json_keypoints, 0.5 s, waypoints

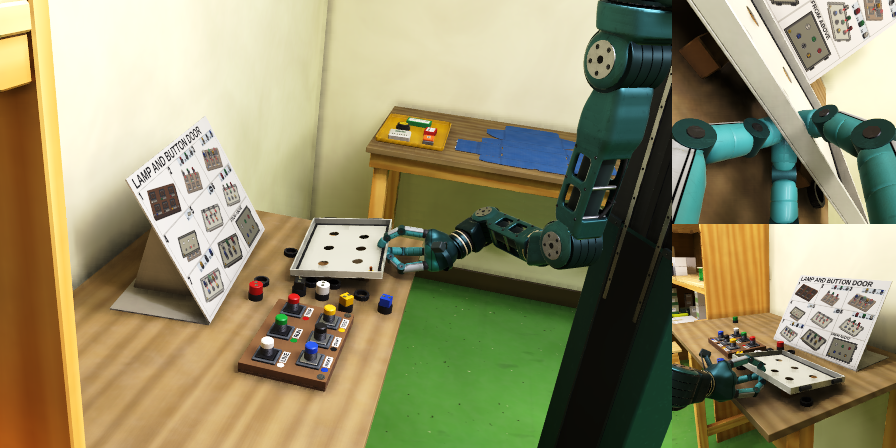R 327 -304 40, 90 -42 -15, -30 -82 49, 1, tips 0 -7 146, 11 7 149, -6 3 147. Base. Camera 885 901 696, -31 -85 -42, -95 30 9
{"arm": {"points": [218.9, -254.4, 57.6, 329.8, -295.5, 34.8, 323.5, -312.9, 45.2], "thumb": [0.0, -7.3, 146.4], "index": [11.3, 6.5, 149.2], "middle": [-5.6, 3.2, 146.8]}, "base": [0.0, 0.0, 0.000]}

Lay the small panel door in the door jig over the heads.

{"arm": {"points": [217.4, -253.3, 72.5, 332.6, -290.5, 66.0, 319.7, -317.5, 83.1], "thumb": [0.0, 6.8, 136.9], "index": [-17.6, -10.4, 125.3], "middle": [17.0, -9.8, 127.8]}}
